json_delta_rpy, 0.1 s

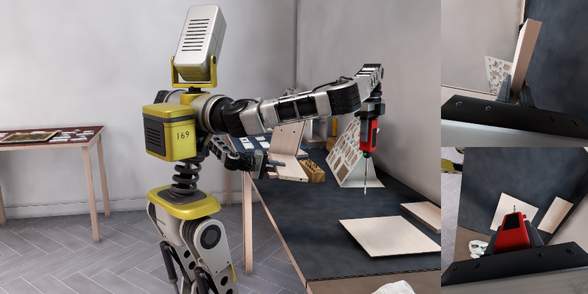R 470 -386 1119, -1 -1 -100, 100 7 -1, 42. L 434 -25 936, 84 -50 -19, -8 22 -97, 16. Base. Camera -685 -1105 1432, 58 77 -25, 80 -61 -3

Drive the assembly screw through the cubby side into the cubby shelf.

{"right": {"grip": 0.29}, "left": {"position": {"x": -1.2, "y": 0.3, "z": -1.3}, "rotation": {"roll": 3.7, "pitch": -2.5, "yaw": -0.5}, "grip": 0.00}}
